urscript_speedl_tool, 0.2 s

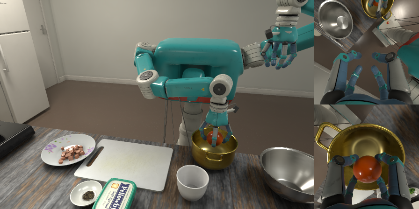R 217 446 638, 1 100 0, -31 0 -95, 54, tips 0 -33 123, 33 0 123, 0 35 123, -32 0 124. L 419 175 702, 1 100 0, -98 1 22, 36, tips 0 25 123, 25 0 123, 0 -24 123, -25 0 123. Camera 551, 0 43 90, 100 0 0

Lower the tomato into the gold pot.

speedl(in_tool([-0.001, 0.003, 0.153, 0.00, 0.00, 0.00]), a=5) # right
rq_move(175) # right
set_thumb([0.000, 0.000, 0.000]) # right
set_index([0.000, 0.000, 0.000]) # right
set_middle([0.000, 0.000, 0.000]) # right
set_ring([0.000, 0.000, 0.000]) # right
speedl(in_tool([0.000, 0.000, 0.000, 0.00, 0.00, 0.00]), a=5) # left
rq_move(182) # left
set_thumb([0.000, 0.000, 0.000]) # left
set_index([0.000, 0.000, 0.000]) # left
set_middle([0.000, 0.000, 0.000]) # left
set_ring([0.000, 0.000, 0.000]) # left
